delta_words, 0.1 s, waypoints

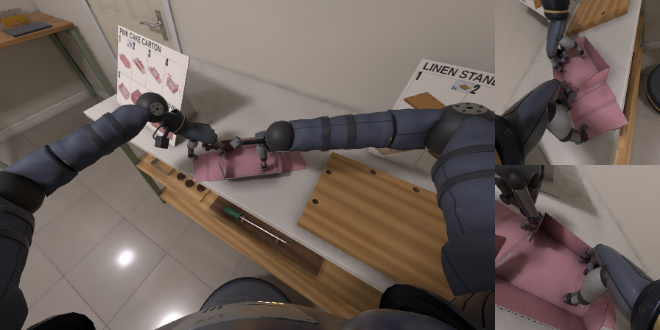R 45 502 419, -1 100 0, -14 0 99, 52, tips 15 1 124, 15 92 125, 6 43 74, -10 40 66, -22 39 59. L -131 486 410, 0 100 0, -98 0 -21, 41, tips 15 -9 117, 15 -85 118, 6 -44 75, -10 -41 66, -22 -39 60. Base. Head -4 53. Camera 517, 0 79 61, 100 0 0

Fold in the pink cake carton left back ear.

R right 1 down 16 near 2 tipaway 0 open 1t502502501i502502500m500500500r500500500l500500500 L right 27 down 2 away 11 ccw 2 open 1t500500500i500499500m500500500r500500499l500500500 B500500500
